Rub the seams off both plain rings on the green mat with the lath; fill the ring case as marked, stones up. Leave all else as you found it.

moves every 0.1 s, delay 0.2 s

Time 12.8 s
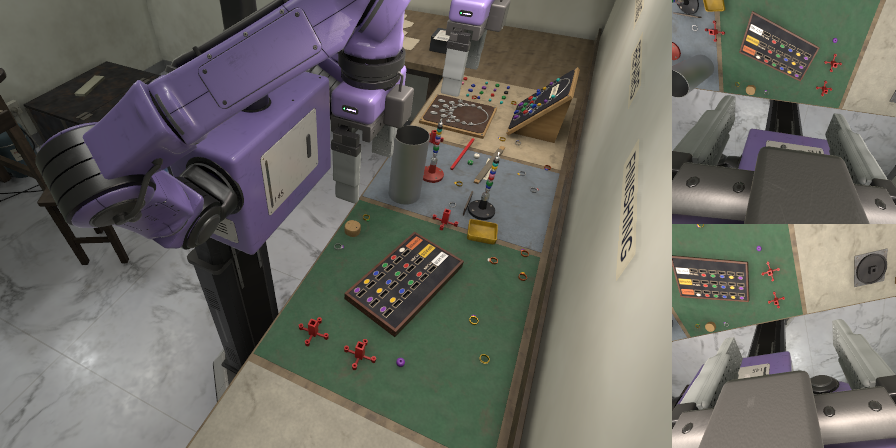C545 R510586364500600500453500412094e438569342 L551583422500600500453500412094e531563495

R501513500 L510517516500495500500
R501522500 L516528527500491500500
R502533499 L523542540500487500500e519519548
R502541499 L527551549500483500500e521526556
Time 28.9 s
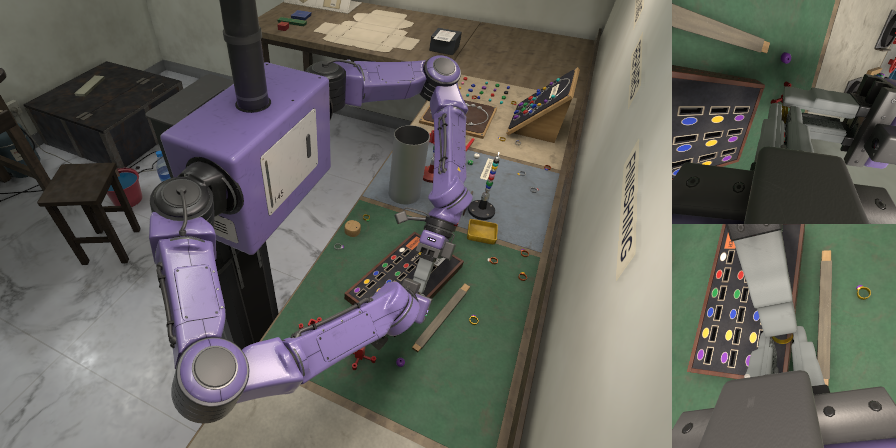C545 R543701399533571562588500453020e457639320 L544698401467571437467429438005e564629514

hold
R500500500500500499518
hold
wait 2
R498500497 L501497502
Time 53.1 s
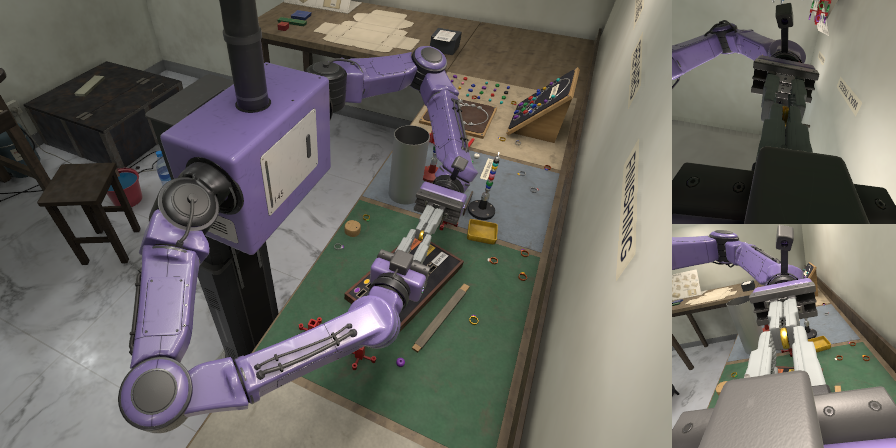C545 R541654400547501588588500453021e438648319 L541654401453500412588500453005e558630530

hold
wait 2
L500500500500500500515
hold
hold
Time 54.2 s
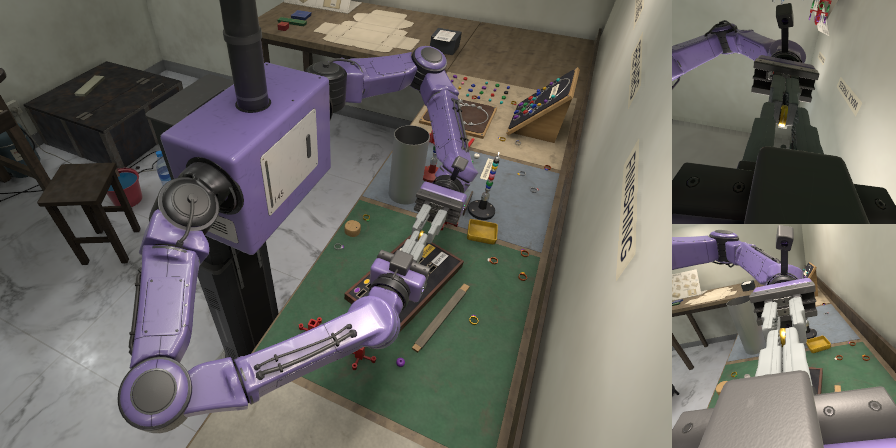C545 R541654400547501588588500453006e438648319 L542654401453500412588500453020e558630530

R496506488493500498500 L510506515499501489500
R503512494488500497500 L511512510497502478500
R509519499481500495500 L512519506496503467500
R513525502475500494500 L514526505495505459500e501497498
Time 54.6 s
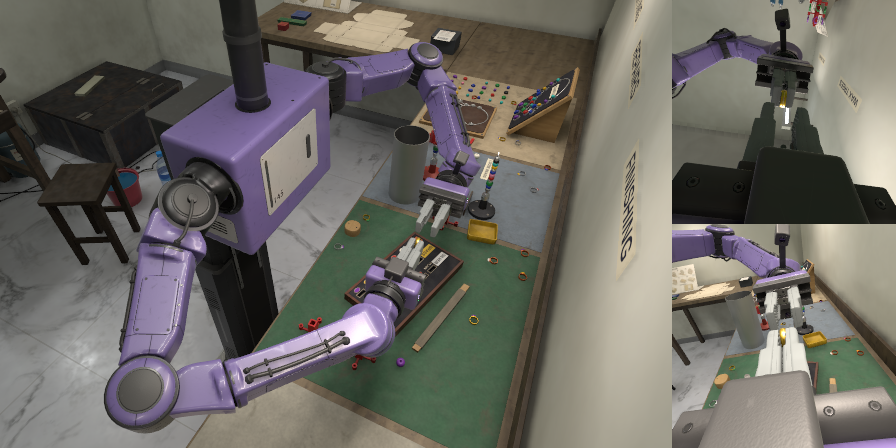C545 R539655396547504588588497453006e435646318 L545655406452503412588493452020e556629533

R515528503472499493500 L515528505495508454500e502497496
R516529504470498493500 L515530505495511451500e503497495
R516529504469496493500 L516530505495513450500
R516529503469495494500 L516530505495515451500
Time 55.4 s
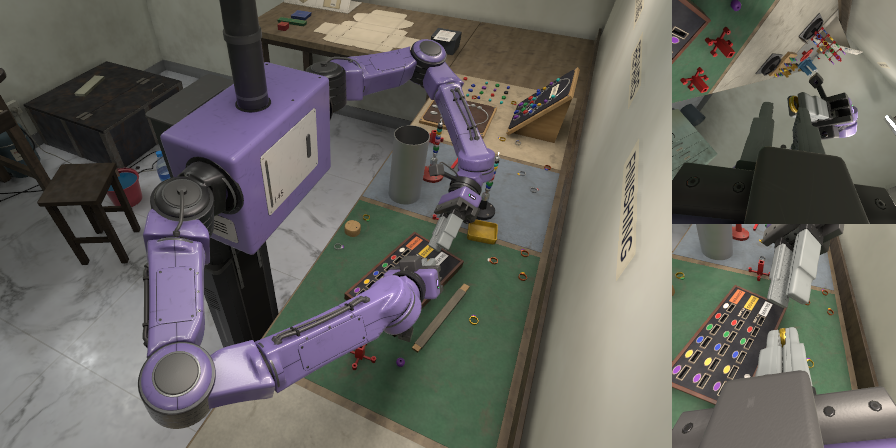C545 R548673398545549575587459474006e448637317 L554673410454541421524420445038e558626531

R515528501470489497500 L517529507497527457500
R514528502471488498500 L517529507498530458500e507500487
R514528501471487499500 L517529507498532460500
R514528501472486500500 L516529507499534461500
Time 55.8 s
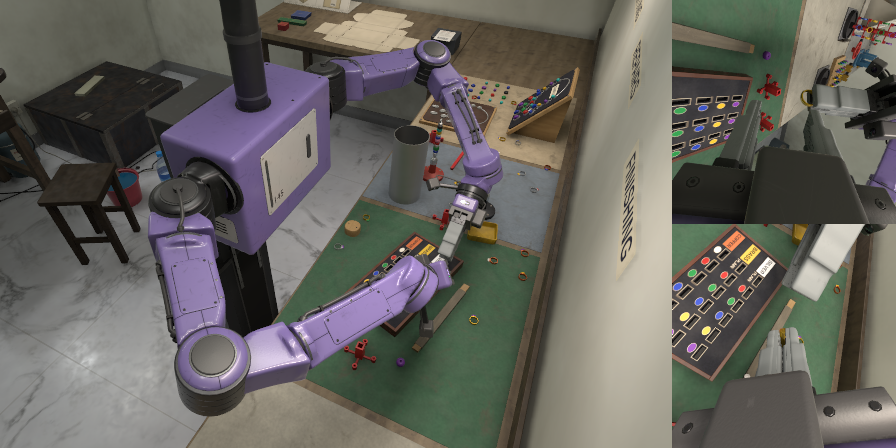C545 R553683398540570559587451500006e460632320 L560683412459560431466420451045e560625527

R514527501472485501500 L517529507500535463500
R514527501473484502500e541491526 L517528507500537464500
R514526500473484503500e540493530 L517528507501539466500
R514526500474483504500e539495533 L517528508502541468500
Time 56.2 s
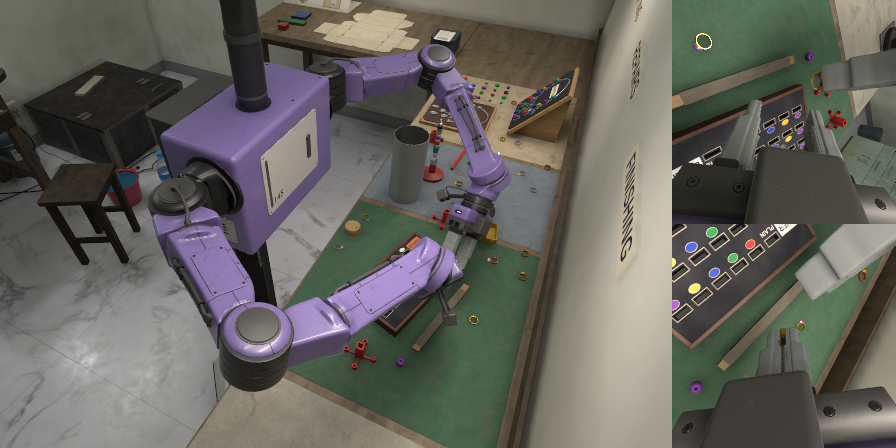C545 R558692399531586540585456529006e474627326 L565693414465576445420445475045e562626522

R514524501474483505500e538496536 L517527508503542470500
R513525501475482507500 L517527508504543473500
R512524501477483507500 L517526508505542475500
R511522500479483508500 L516524507506540479500e504506479
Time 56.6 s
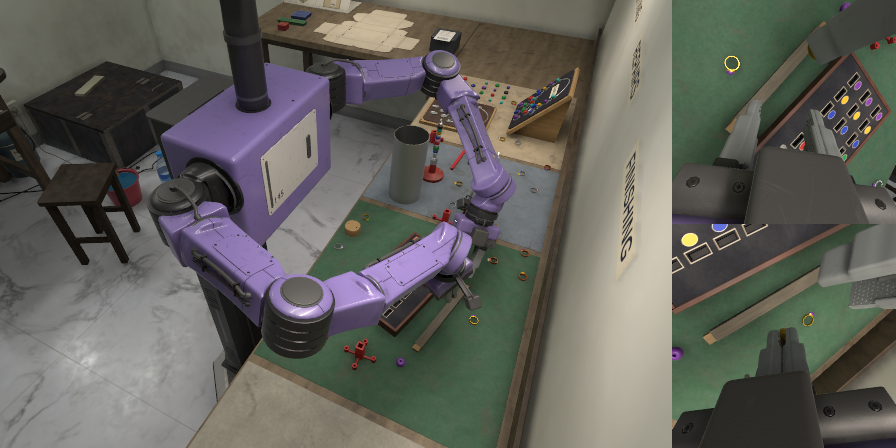C545 R563701399520596517578474556006e487626337 L571702416473588461404479518045e564627515

R509519500483486507500 L513522506505534483500e503508482
R507518500488490505500 L509519504504525489500e502509486
R504518501492494503500 L505519502503515493500e501508489
R502521500 L502521501
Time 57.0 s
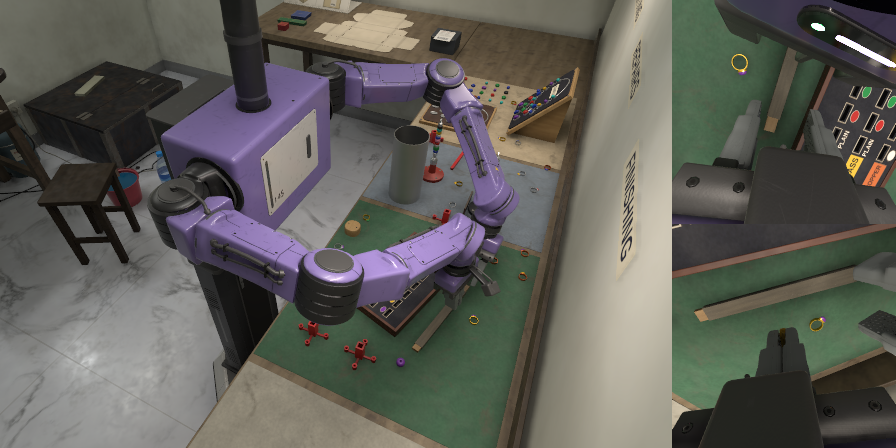C545 R566708399510599497568495573006e497627350 L576710419481595477418498558045e565629508

R500521500 L500521500
R500517500 L500516500
R500510500 L500510500
R500505500 L500505500
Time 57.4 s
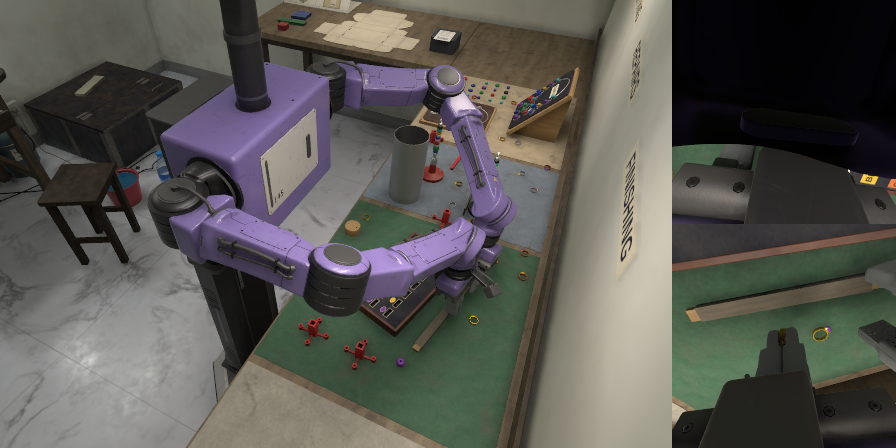C545 R567715399508599493565500576006e500630356 L577717419483597480424500565045e566632505

hold
hold
hold
R500501501 L500500501
R501502503501500500500 L501502502
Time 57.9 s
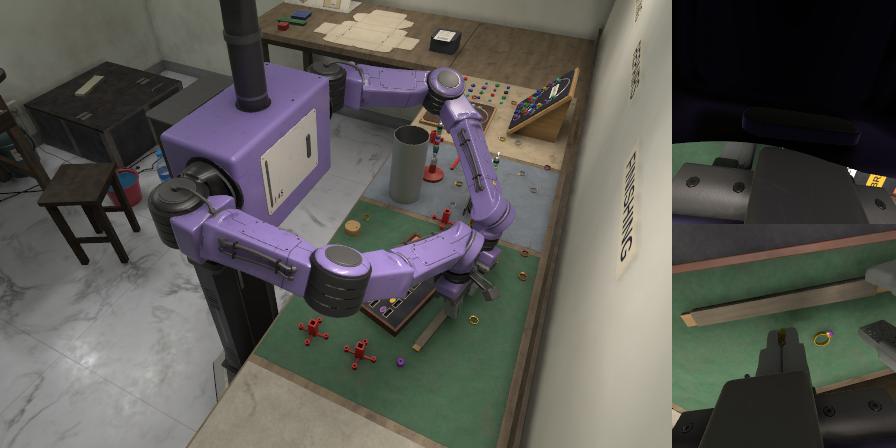C545 R567717399508599493565500576006e500631356 L577719419483597480424500565045e565633504

R502507504 L501506502
R502511504 L501512502
R501516502 L501517502
R501518500e500513504 L501520501
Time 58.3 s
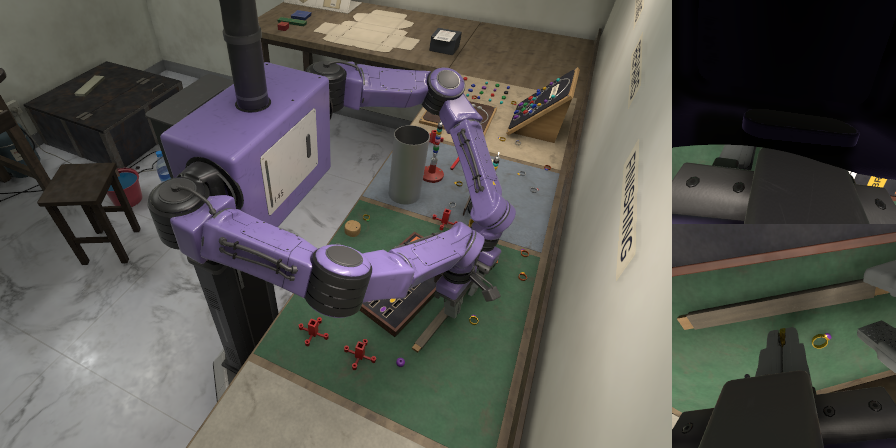C545 R567718400508599493565500576006e501632357 L577720419483597480424500565045e565633504

R500516500 L500518500
R500511500 L500513500
R500506500
R500503500 L500503500
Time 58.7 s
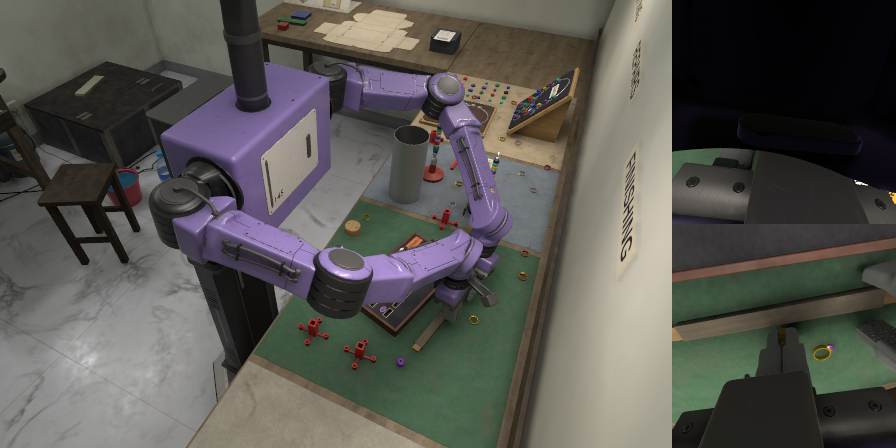C545 R568724400508599493565500576006e501635358 L578726420483597480424500565045e565636503

R500501500
hold
hold
L499500500499500500460
L499500500499500500460
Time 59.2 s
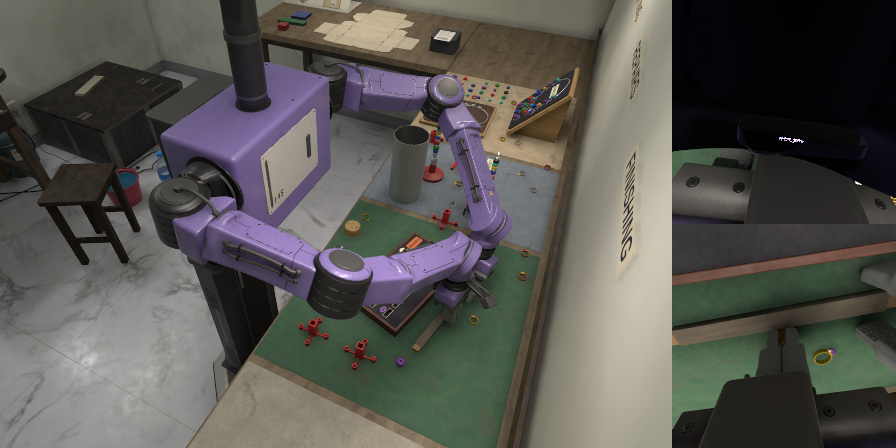C545 R568725400508599493565500576006e501636359 L578727420483597480424500565045e565636502

L500500500500500500470
hold
R499500501
R497500502
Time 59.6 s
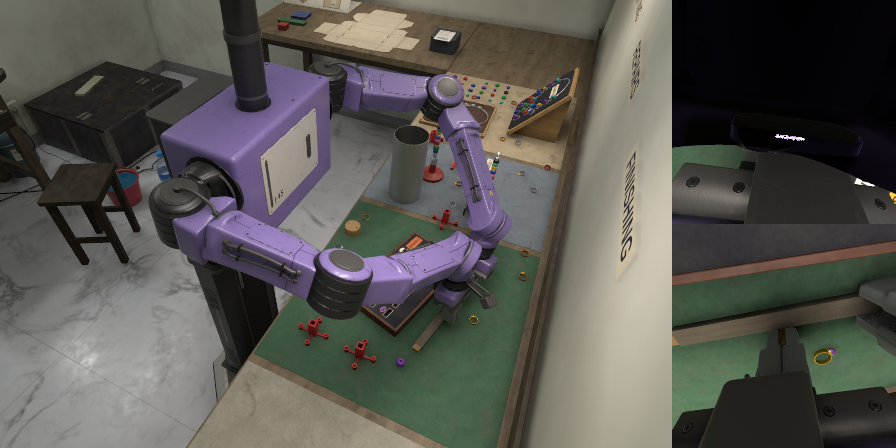C545 R568725400508599493565500576006e501636359 L577727420483596480424500565018e565637503

R496500503
hold
hold
hold
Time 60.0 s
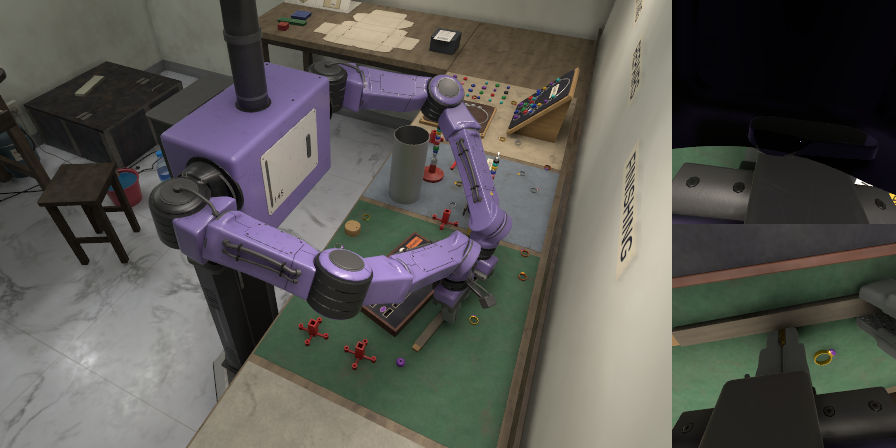C545 R567725400509599493565500576006e501636359 L577727420483597480424500565018e565637503

hold
R483500485
R468500468e481491461
R455500454e470488447
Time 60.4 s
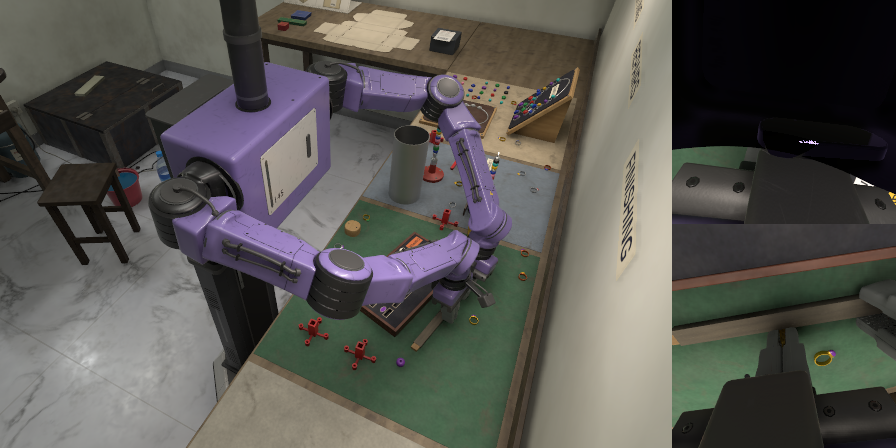C545 R567725401509599493565500576006e501636359 L577727420483597480425500566018e565637503

R456500456e470490453
R481501482e488496482
R511501515500500502500e510506516
R534501540e527512542 Le499502502
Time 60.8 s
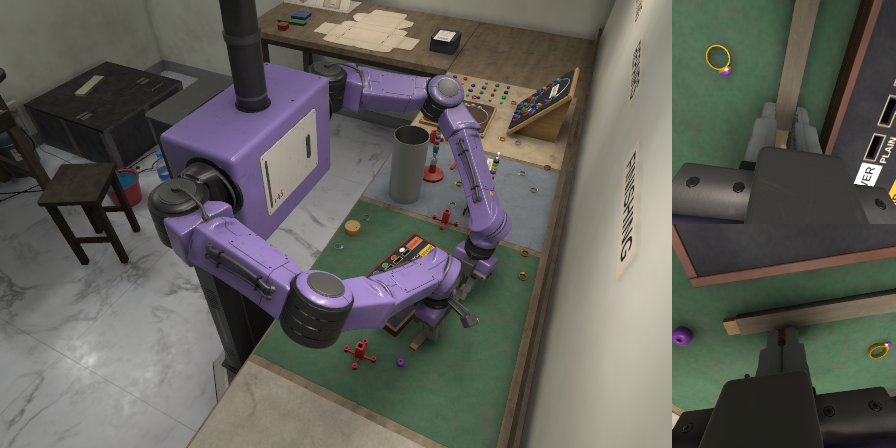C545 R554725387510599493565499576006e493632344 L577727420482596481425500566019e565637503

R540500547501500502500e528515549
R517500522502500502500 L501500500
R488499490503500502500
R465499464504500503500e474492458
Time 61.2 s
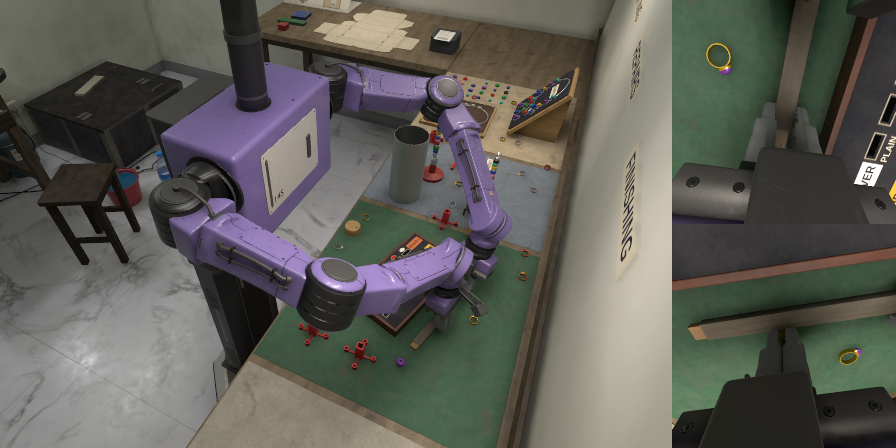C545 R563725397507600493565501576006e498635352 L577727420483596480425500566018e565637503

R459500457504500504500
R482500483504500504500
R512500515503500505500
R535500540503500505500e526514543
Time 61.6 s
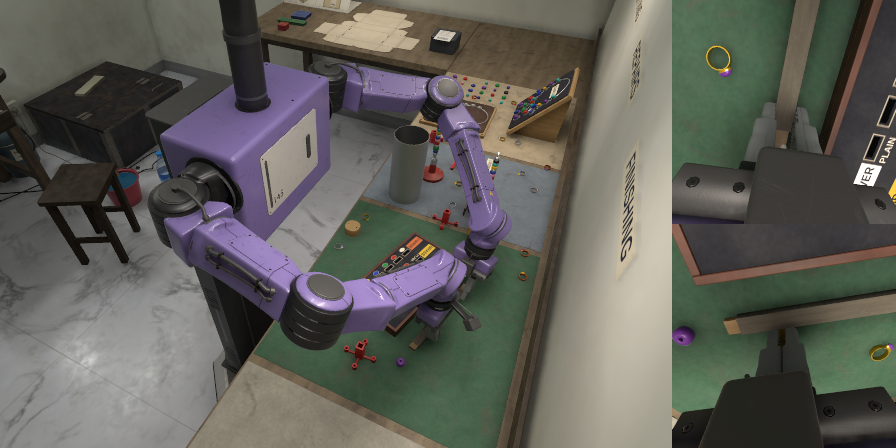C545 R554725387505600497565499576006e493633344 L577727420483597481425500566019e565637503

R541499547503500504500e529517552
R517499521503500504500e512510523
R488499489504500503500e492501486
R464499464504500503500e474494457
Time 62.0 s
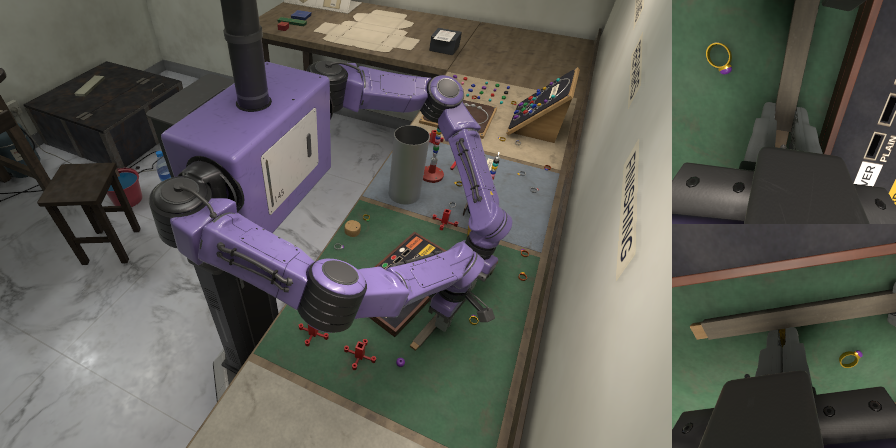C545 R564725397499600500565501576006e498636353 L578727420483597480425500566018e565637503

R459500458504500504500
R482500483504500504500
R512501515503500505500
R535501540503499505500e529514548
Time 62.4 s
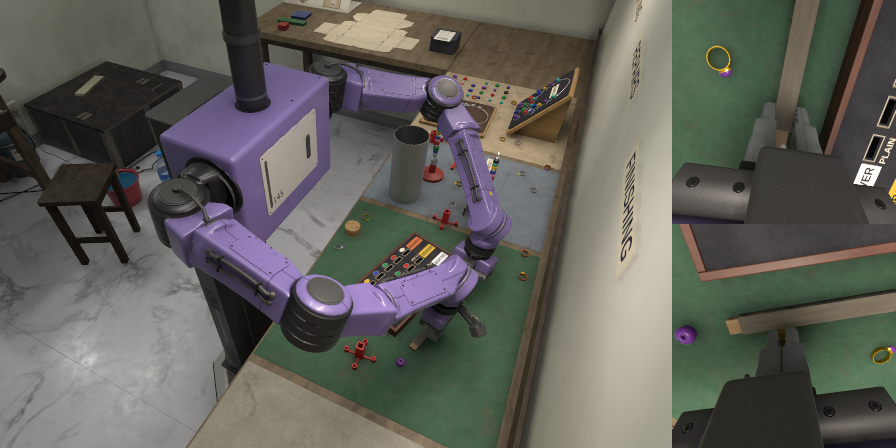C545 R554724387497600504565499576006e493635345 L577727420483597480425500566019e565637503

R541501547503500504500e530517557
R517500522503500504500e512511526
R487499490504500503500e492500486
R464500464504500503500e476495457
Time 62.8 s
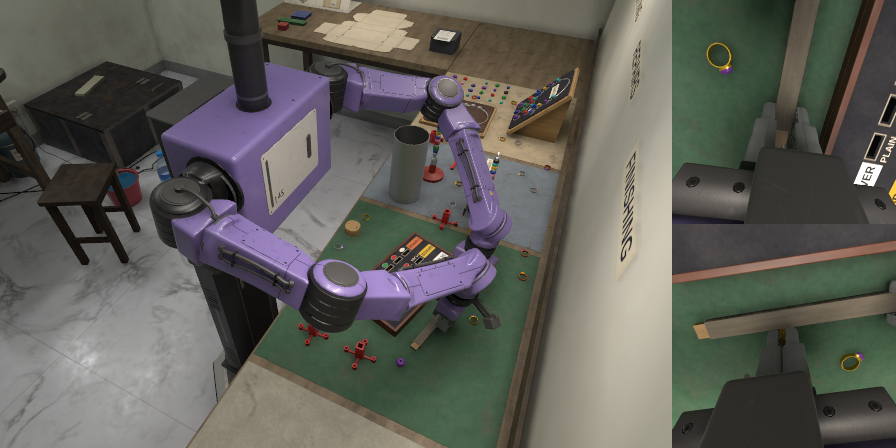C545 R564724397491599507565501576006e498638354 L578727420483597480425500566018e565637503

R459500457504500504500e472494454
R482500483504500505500e488501483
R512500515503500505500e512508521
R536501541503499505500e529514554
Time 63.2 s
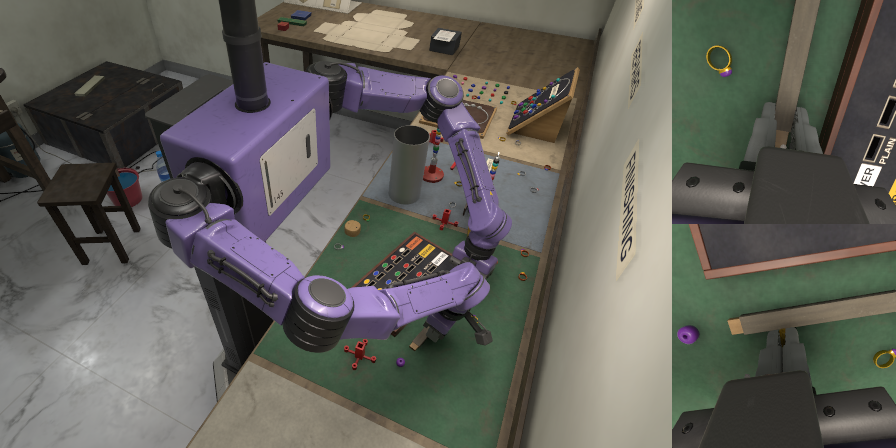C545 R554724387488599511565499576006e493638346 L577727420483597480425500566019e565637503

R541501547503500504500e531515564
R517500522503500503500e513508529
R487499490503500502500e494500486
R464499464504500503500e477495454
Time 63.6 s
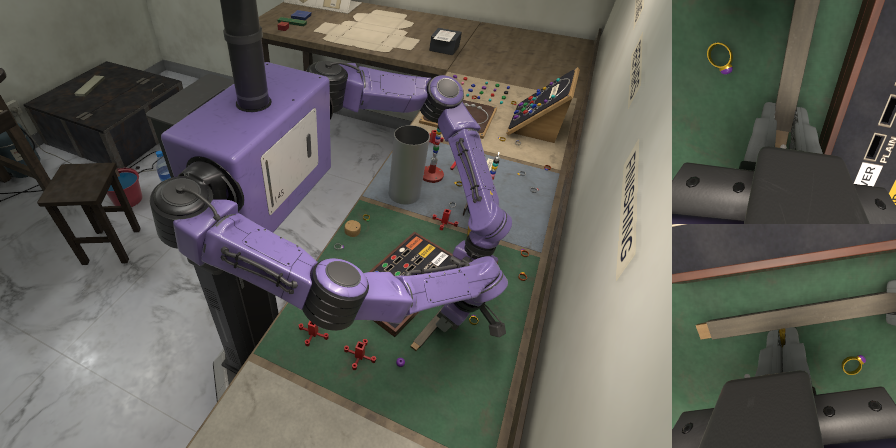C545 R564724397482597515565501576006e499641357 L578727420483597480424500565018e565637503

R459500458504500504500e472495451
R482500483504500505500e489501483
R512500515503500505500e512508524
R535500540503499505500
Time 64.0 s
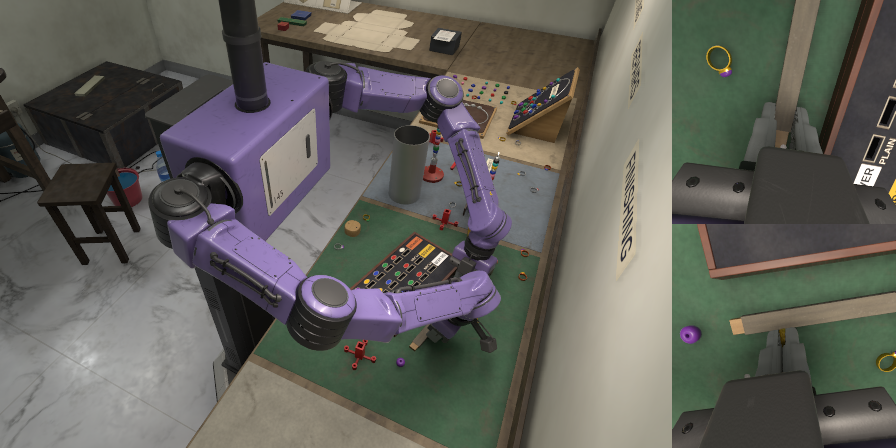C545 R554724387480596518565499576006e494640348 L577727420483597480425500566019e565637503

R541500548503500504500
R519500524
R489500492502500501500
R465500465e476494445
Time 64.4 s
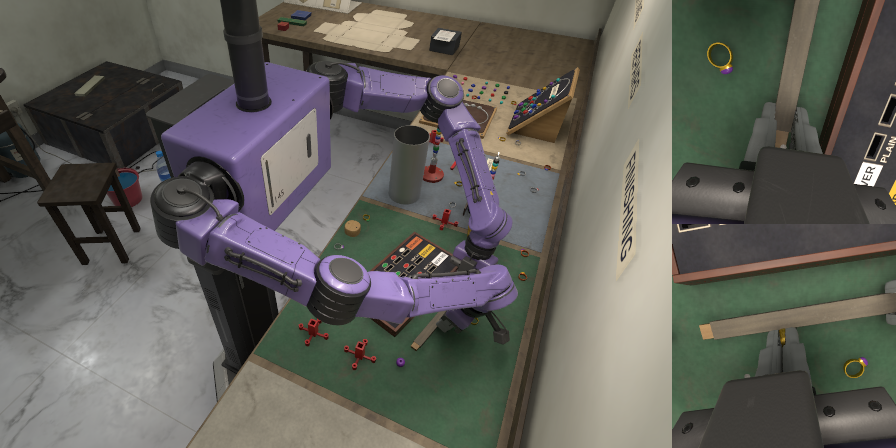C545 R564724397474594521565501576006e500643361 L578727420483596480424500565018e565637503

R456500454
R470498464
R490496482
R504494506498500499500
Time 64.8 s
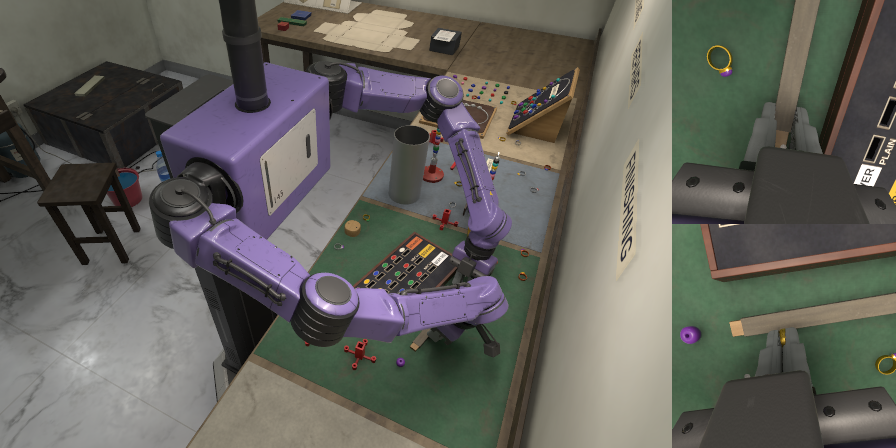C545 R554724387475594523565499576006e495642351 L577727419483596480424500565019e565637503

R509493524496500496500
R509495539494500493500
R507498546493500492500e513494518
R508501547493500491500e512497520
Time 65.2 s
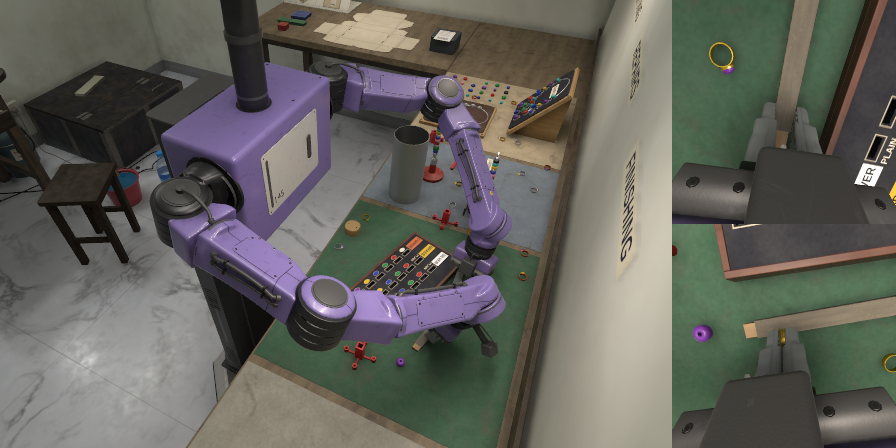C545 R554722389476595520565500576006e494640348 L578727420483596480424500565018e565637503

R509505543493500491500
R510508532493500491500
R509509522494500492500
R508507510496500494500
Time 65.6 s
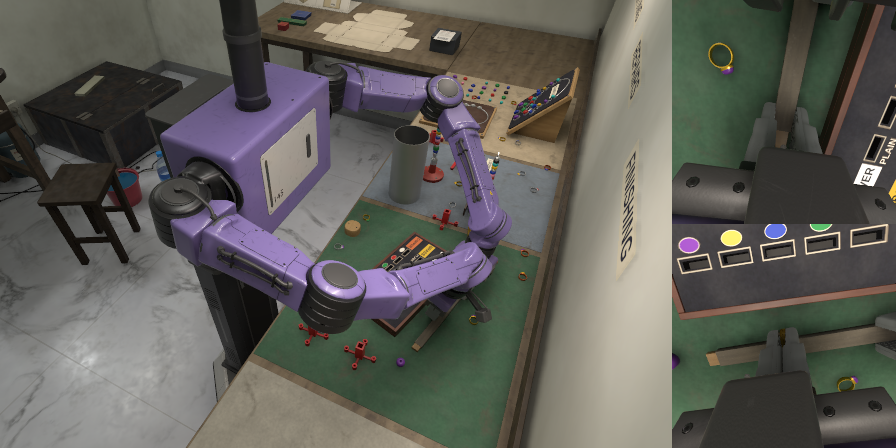C545 R557723403485598512565500576006e498638354 L577727420483597480424500565018e565637503

R507504502
R505502497
R503501498
L500500500500501500500
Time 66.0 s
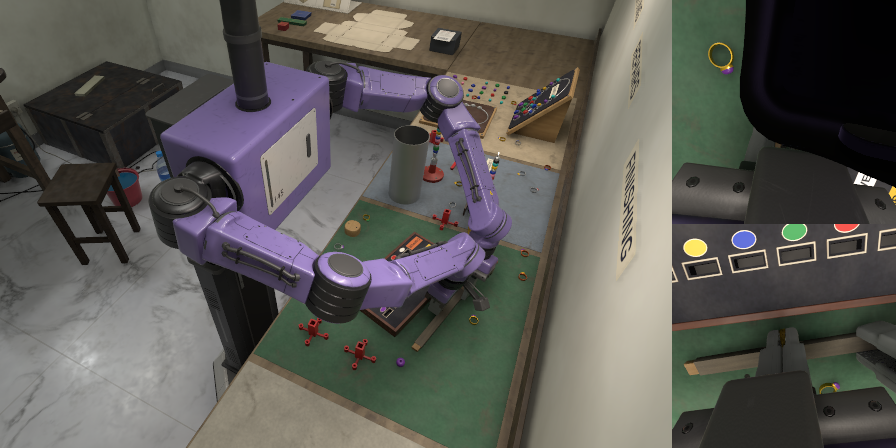C545 R560725407491599508565500576006e500638358 L578727420483597480424500565018e565637503

hold
R501501499 L499500500
hold
R495501491
R482500474e485495470
R470500456e477492455
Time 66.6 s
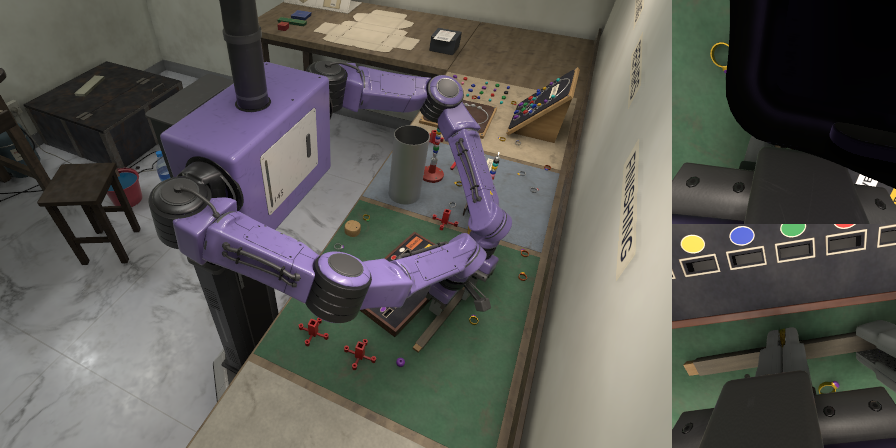C545 R560725407491599508565500576006e501639359 L578727420484597480424501565018e565637503

R462499445e467491446
R471499458499500500500e475493462
R495499492
R520499525
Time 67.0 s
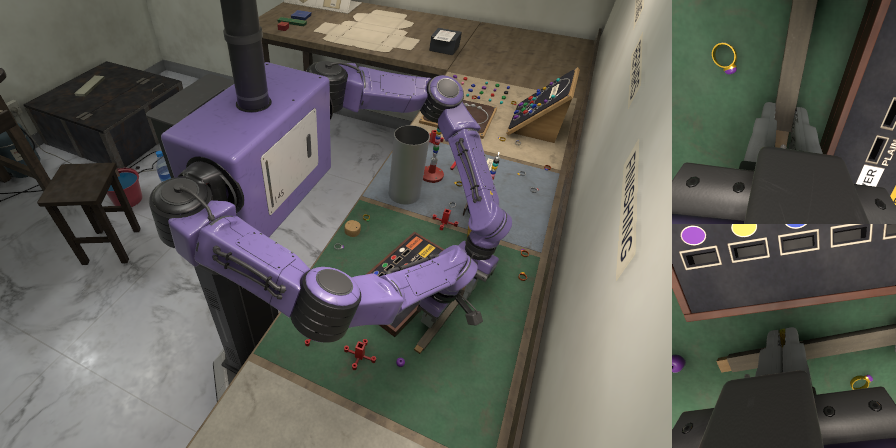C545 R553725396492599508565499576006e494637347 L578727419484596479423501564018e565637503

R537499546
R530499538499500498500
R505499506498500497500e501500503
R479499472498500496500e483493469
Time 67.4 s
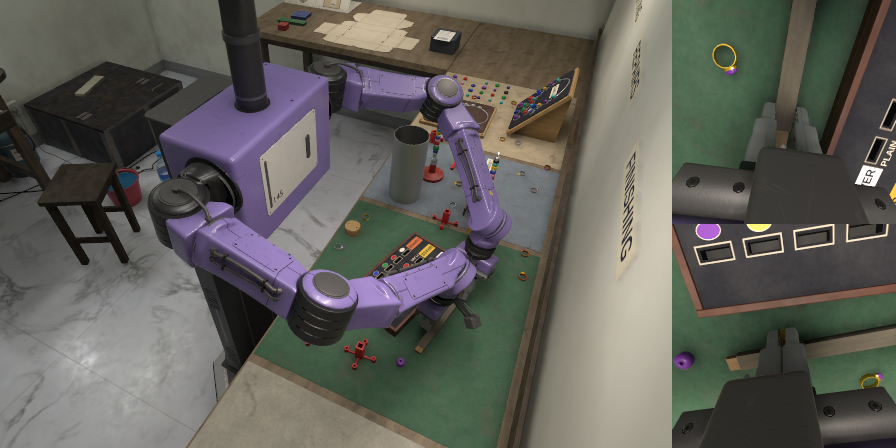C545 R554725399491599507565500576006e496637350 L578727419484596479423501564018e565637503

R464500450497500496500e470489451
R470500459497500496500
R495501492496500496500
R520501525496500497500
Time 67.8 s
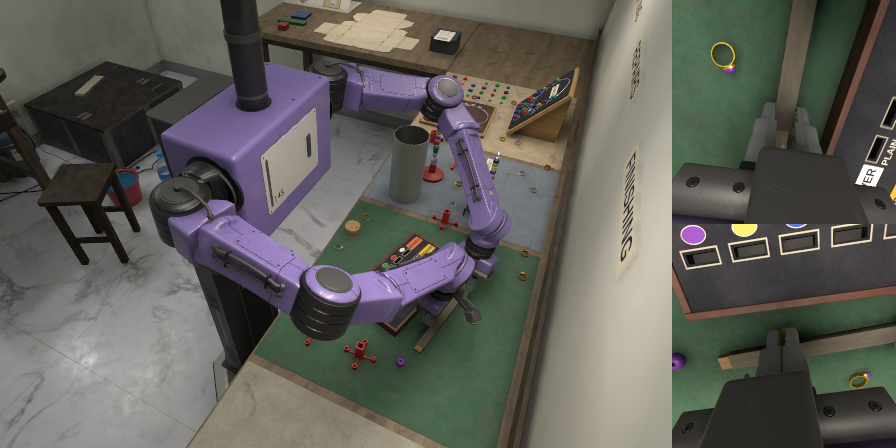C545 R552724396495600505565499576006e494635347 L578727419484596479423501564018e565637503

R536501546496500497500e529507546
R530500538496500496500
R505499506497500495500
R479499472497500495500e483490471
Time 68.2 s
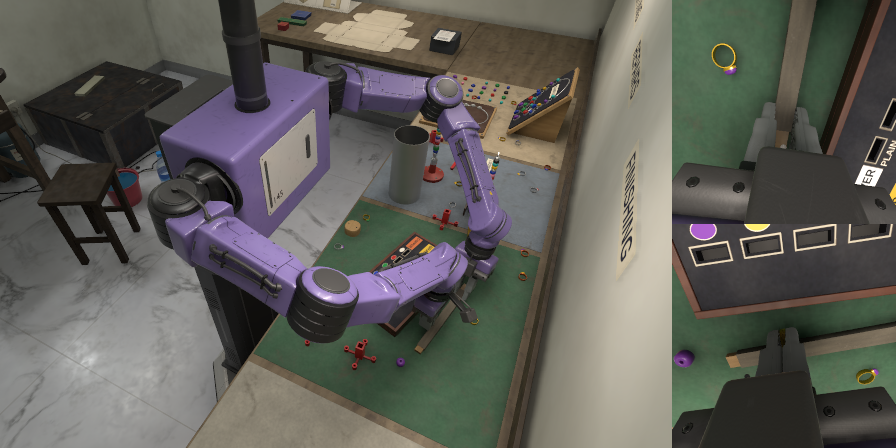C545 R555725399498600501565500576006e497634350 L578727420484596479423501564019e565637503

R463499450498501496500e470486452
R470500459497501496500e475489463
R494501492497500497500e496497494
R520501525496500497500e517503525
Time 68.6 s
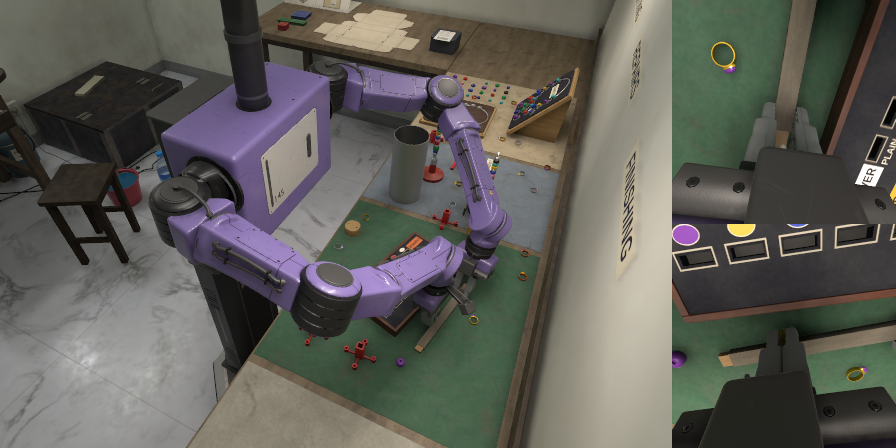C545 R553724396504600498565500576006e495633347 L578727420484596479423501564019e565637503

R536500547496500497500e529508546
R530499538496500496500
R504499506497500495500
R479499472497500495500
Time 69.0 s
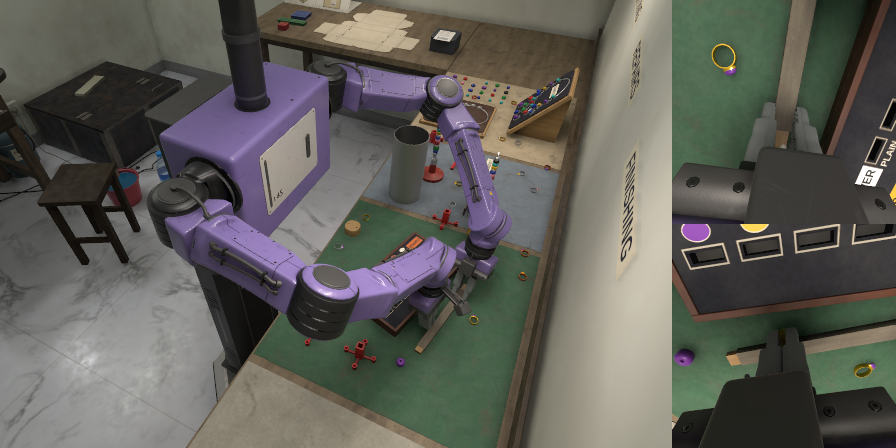C545 R555724399506600494565501576006e497633350 L578727420484596479423501564019e565637503

R463500450498500495500e471484453
R470500459497500496500e477490465
R494502492497500497500e495499493
R519502525496500498500e517506526
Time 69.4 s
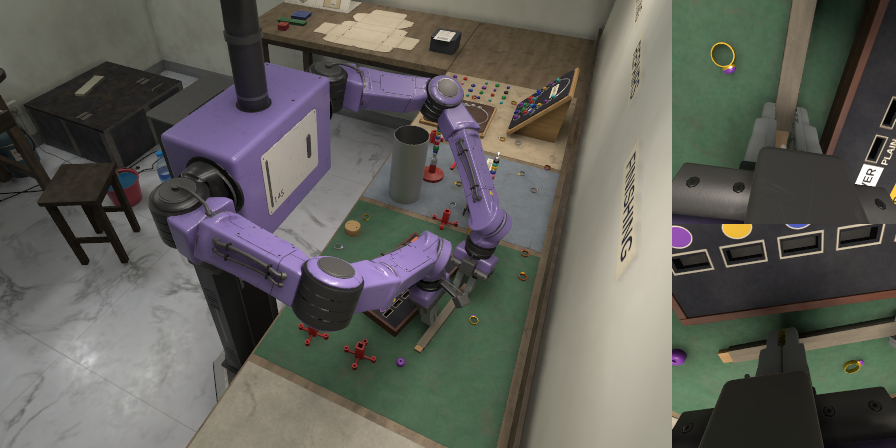C545 R553724396512599491565499576006e495630347 L578727420483596479423501564018e565638503

R536502546496500497500e527511545
R530501537497500496500e522508538
R505501505497500495500e505498508
R479501472497500495500e486490475
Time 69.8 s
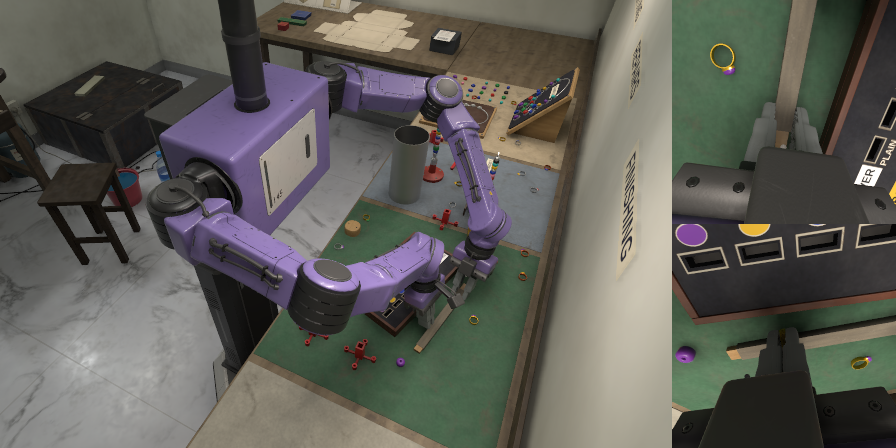C545 R554724399515598487565500576006e497630351 L578727420484597480423501564019e565637503

R463500451497500496500e475486458
R469501459497500497500
R494502492497501497500
R520501525496500497500e517505527
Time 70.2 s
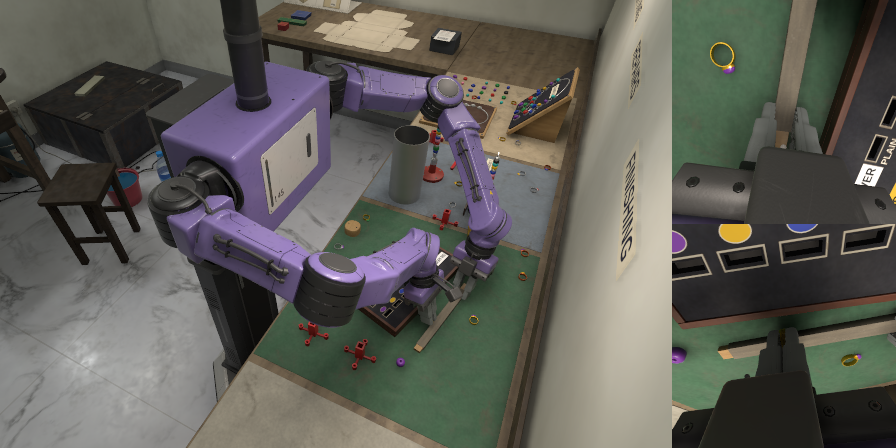C545 R553724396521596483565499576006e496629348 L578727420483596479423501564019e565637503

R536501546496500497500e526512545
R530501538497500497500e521510539
R504501505e504501507
R479500472e486493474
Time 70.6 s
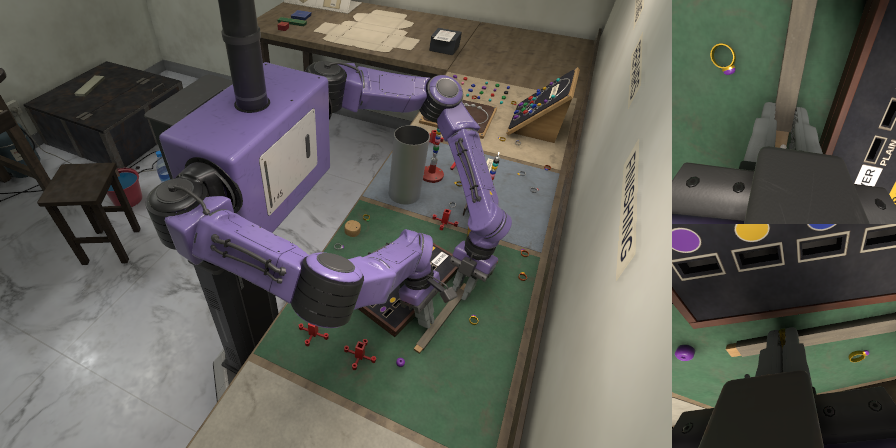C545 R555724399523595479565500576006e498629352 L578727420484596480423500564019e565637503

R463500450500500498500e474487454
R470500459
R495498492
R522497524e514505523
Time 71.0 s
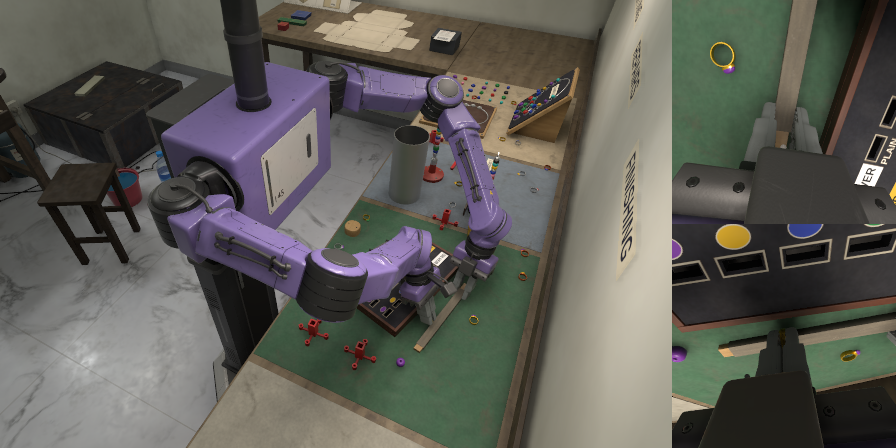C545 R553724396526594478565500576006e497628350 L578727420483596479423500564019e565637503

R542498542e524513542
R542500541
R528500526
hold
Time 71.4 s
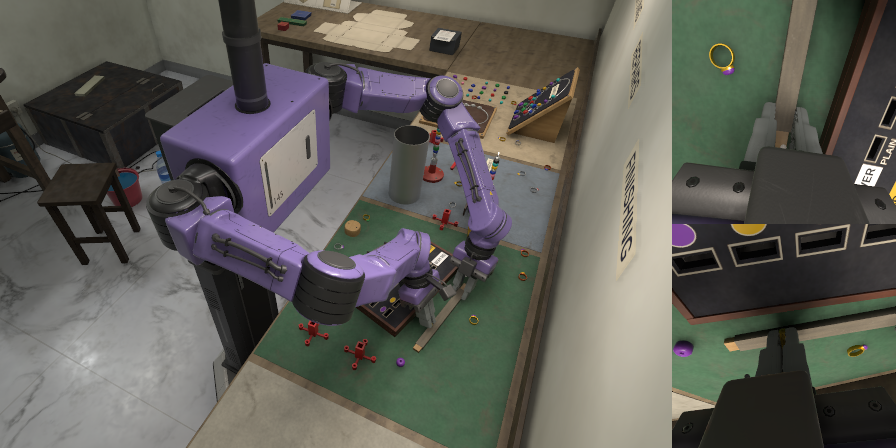C545 R556723398526594477565500576006e499628352 L578727420483596480424500565019e565638503

hold
hold
hold
R498500499
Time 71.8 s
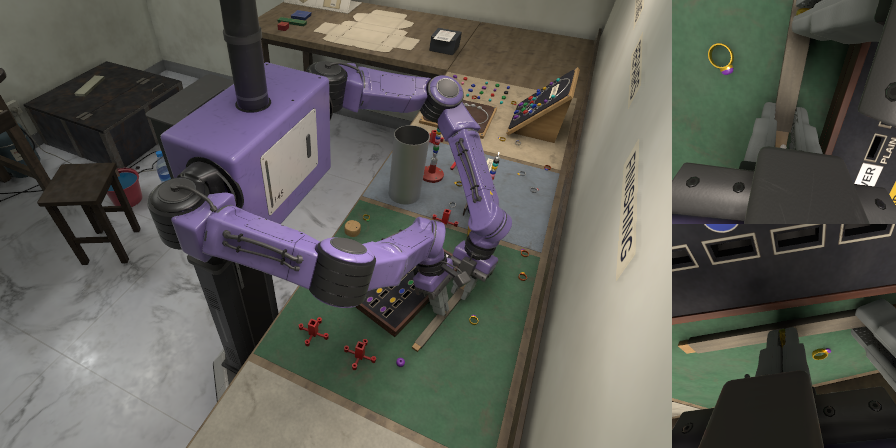C545 R563723404526594478565500576006e502630360 L577727420483596480424500565018e565637503

R487501485
R473502467
R462502453501500501500
R459502451502500503500
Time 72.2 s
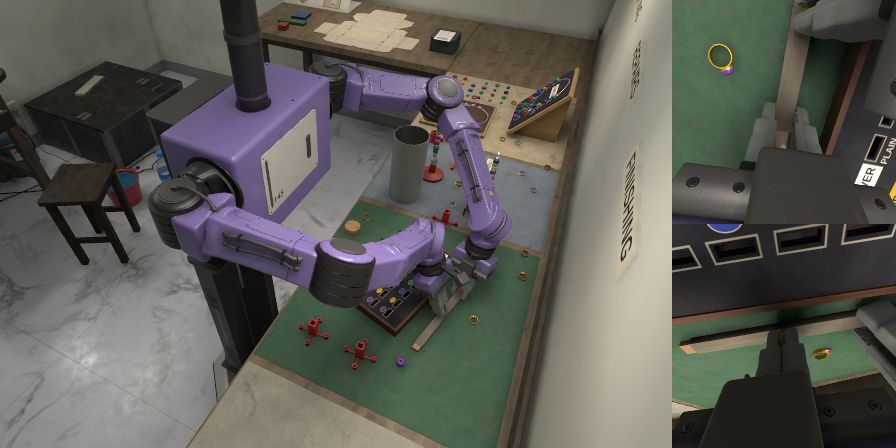C545 R562723404526594478565500576006e502630358 L577727420483596480424500565018e565637503

R480502476503500506500
R508502509505501508500
R532502536506500509500
R541503547507500509500
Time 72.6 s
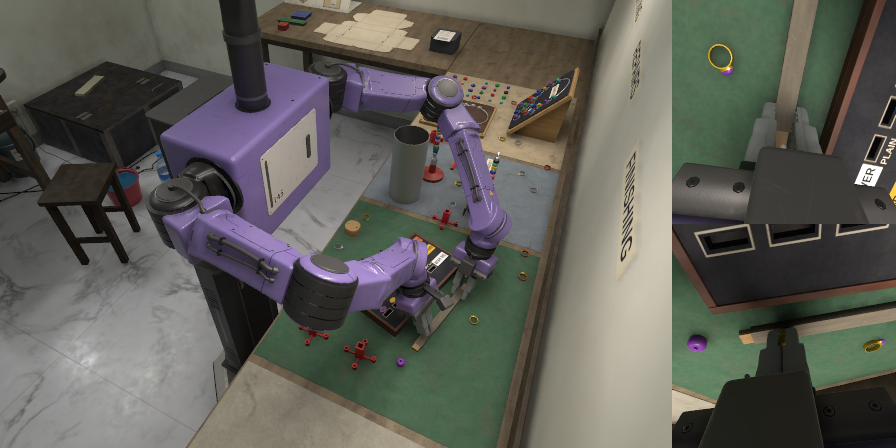C545 R551723390525595480565499576006e494624346 L577727420483596480424500565018e565637503

R521503524508500508500
R493502491508500508500
R469502462509500508500
R461502451508500509500
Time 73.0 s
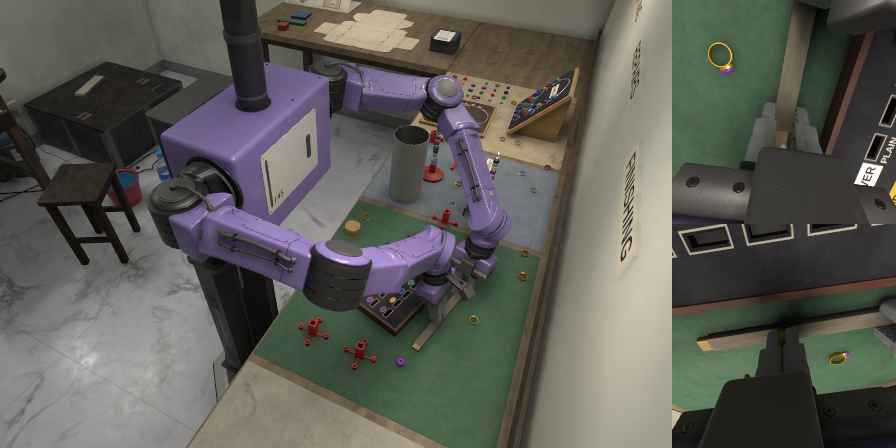C545 R560723401514598486565501576006e501628356 L578727420483596480424500565018e565637503

R480502474507500509500
R508502508507500509500
R532502536506500510500
R540502547507500509500
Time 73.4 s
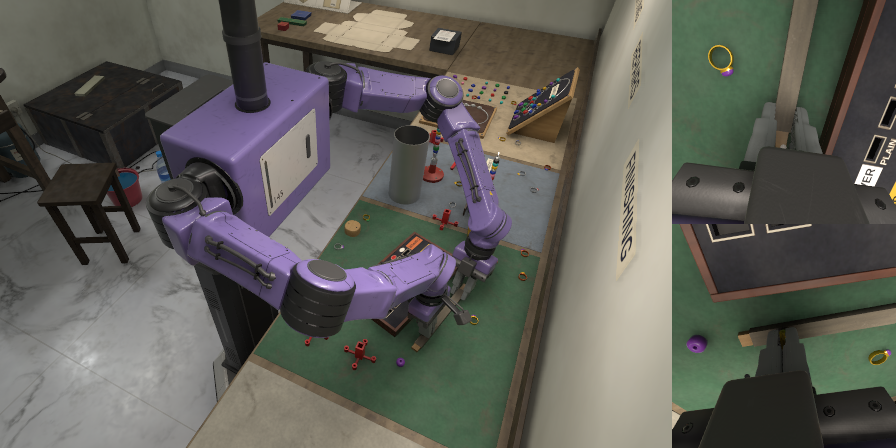C545 R551723389506600496565499576006e493626344 L577727419483596480424500565018e565637503

R521502524508500508500
R492502490508500507500
R468501461508500507500
R460501450507500509500
